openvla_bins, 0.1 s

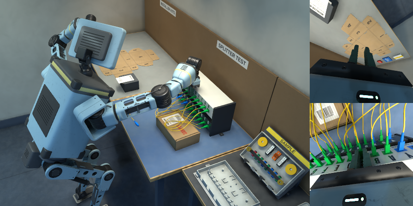R 217 -61 1707, -2 80 60, -40 -56 73, 11. L -372 -420 1991, 24 55 80, -79 -37 49, 19. Base. Camera 1149, 0 -80 -61

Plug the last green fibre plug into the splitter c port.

128 128 128 128 128 128 0 128 128 128 128 128 128 43 128 128 128
